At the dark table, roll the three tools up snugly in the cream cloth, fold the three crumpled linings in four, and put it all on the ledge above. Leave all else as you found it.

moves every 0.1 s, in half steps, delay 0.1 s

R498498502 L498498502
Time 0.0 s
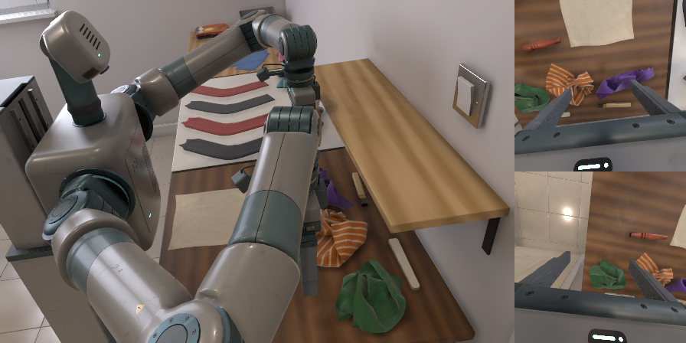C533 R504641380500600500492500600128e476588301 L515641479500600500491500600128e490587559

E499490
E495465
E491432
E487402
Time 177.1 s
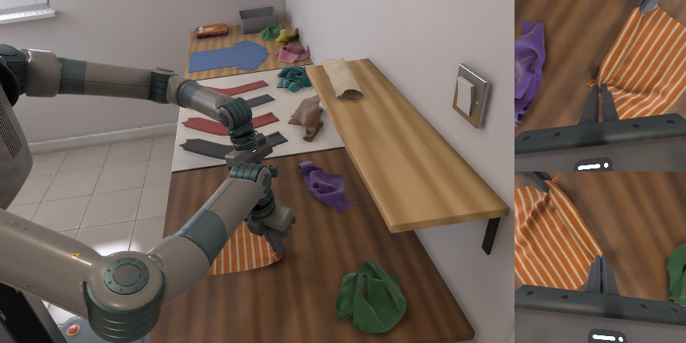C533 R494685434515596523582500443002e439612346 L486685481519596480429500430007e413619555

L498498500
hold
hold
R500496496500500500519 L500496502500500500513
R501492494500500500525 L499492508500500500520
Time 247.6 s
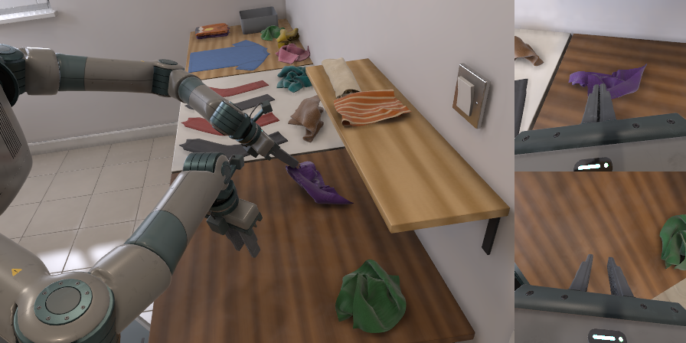C533 R477666417515596523582501443032e433597323 L507667501560576526540500408002e418612552

L420426473492504519500
L428420471492502523500
L435412468490502525500
L441404465490502525500
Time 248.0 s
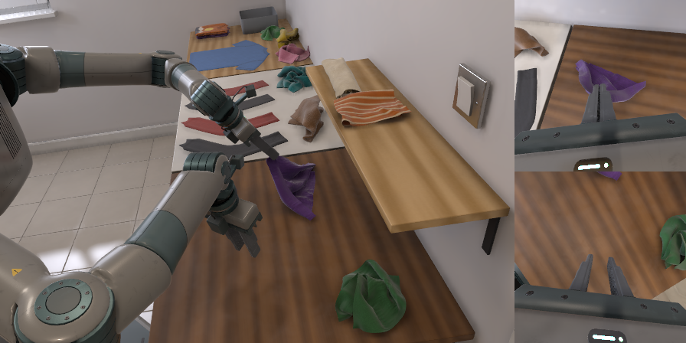C533 R477666417515596523582501443032e433597323 L495655497552583522538500408002e417606556

L443398463490504525500
L447394461492504525500e529420485
L449390463492504525500e529386489
L451388463492504525500e525362492
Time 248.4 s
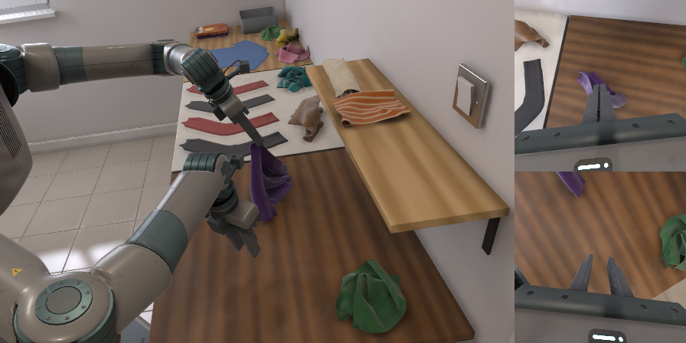C533 R477666417515596523582501443032e433597323 L486639491541590516537500407002e421597555

Re502504504 L451388467490504525500e517358493
L449388469490502527500e509362491
L448390471490502527500e503382490
L448392473489502529500e499388486
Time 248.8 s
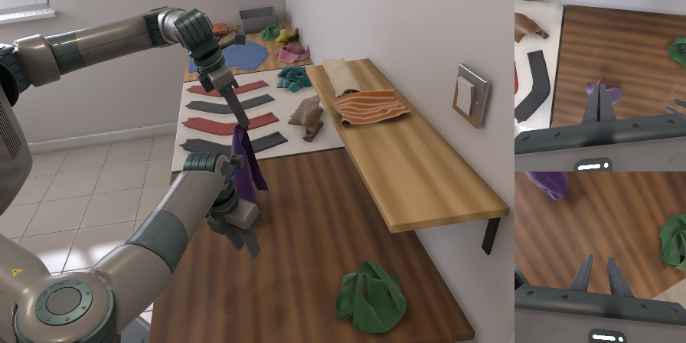C533 R477666417515596523582501443032e433598323 L478622486528595511535500406002e424575554

L452404478490502527500e495400486
L459416482490500525500e491408487
L467434487492500521500e493434489
L475450492493500515500
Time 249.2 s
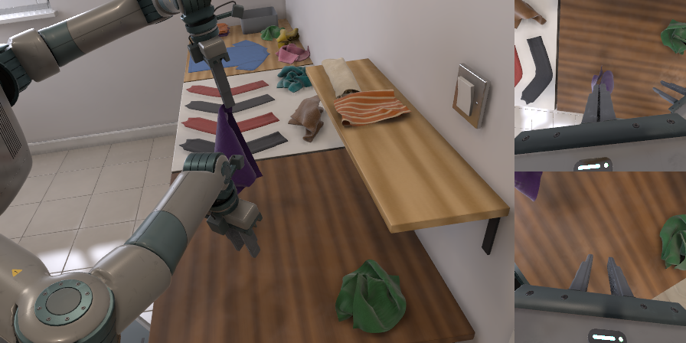C533 R477666417515596523582501443032e433598323 L471607482514599505534500406002e423557553

L484470495
hold
L496494500500500502500
hold
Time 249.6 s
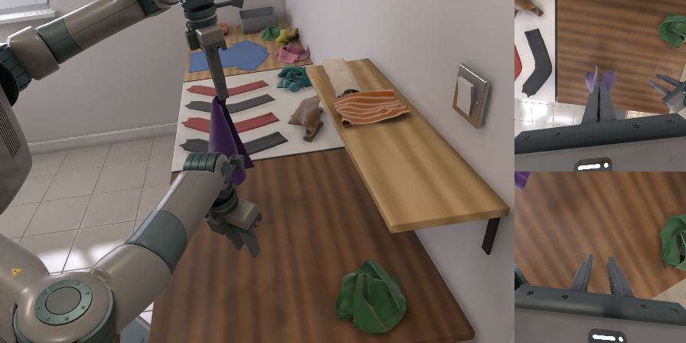C533 R477666417515596523582501443032e433597323 L469602481508600503534500406002e422552552

hold
hold
hold
hold
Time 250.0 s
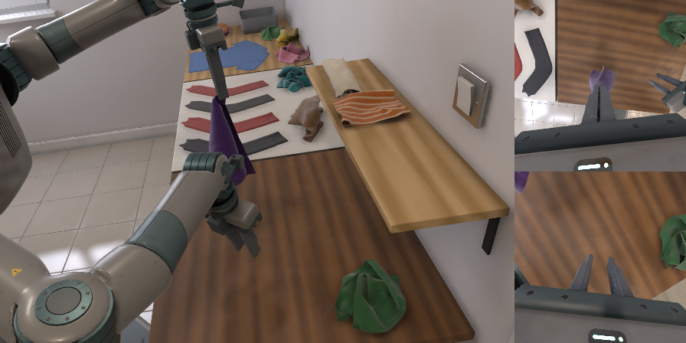C533 R477666417515596523582501443032e433597323 L469602481508600503534500406002e422552551

hold
hold
hold
hold
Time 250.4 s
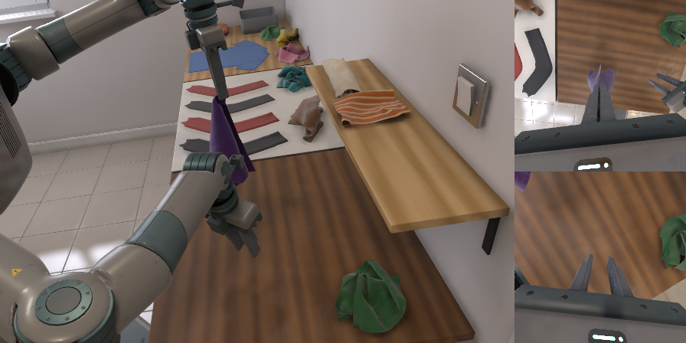C533 R477666417515596523582501443032e433597323 L469602481508600503534500406002e422552551

hold
hold
hold
hold
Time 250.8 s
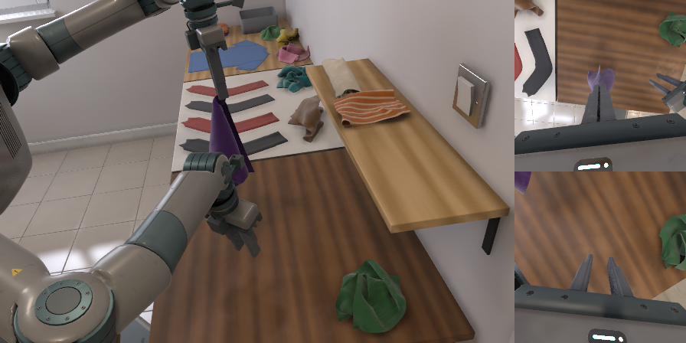C533 R477666417515596523582501443032e433597323 L469602481508600503534500406002e422552551

hold
hold
hold
hold
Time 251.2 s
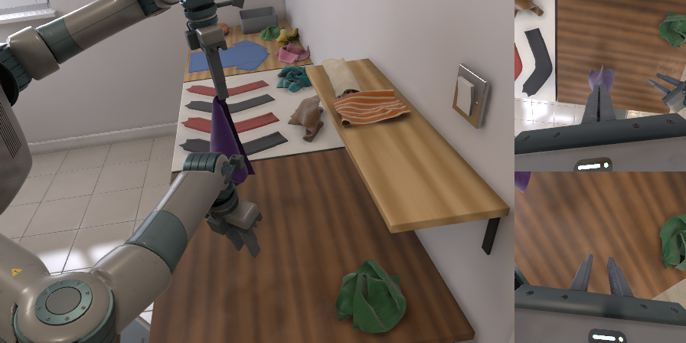C533 R477666417515596523582501443032e433597323 L469602481508600503534500406002e422552551

hold
hold
hold
hold
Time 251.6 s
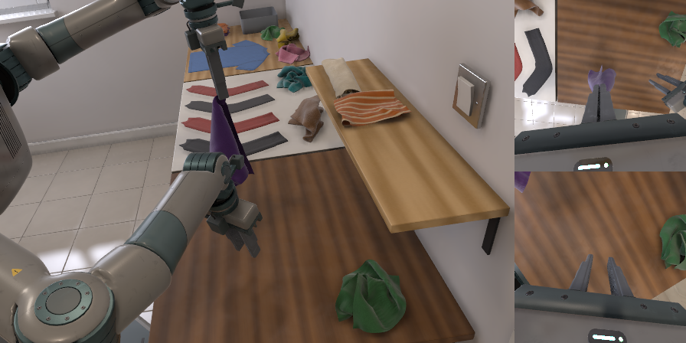C533 R477666417515596523582501443032e433597323 L469602481508600503534500406002e422552551

hold
hold
hold
hold
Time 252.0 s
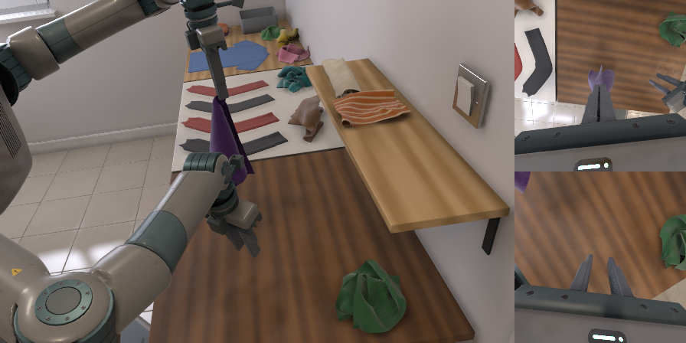C533 R477666417515596523582501443032e433597323 L469602481508600503534500406002e422552551

hold
hold
hold
hold
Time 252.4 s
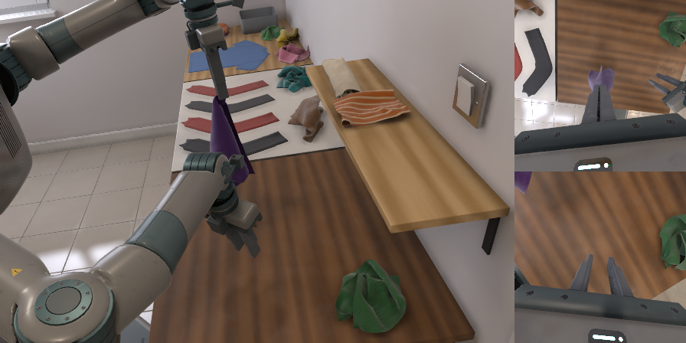C533 R477666417515596523582501443032e433597323 L469602481508600503534500406002e422552551

hold
hold
hold
hold
hold
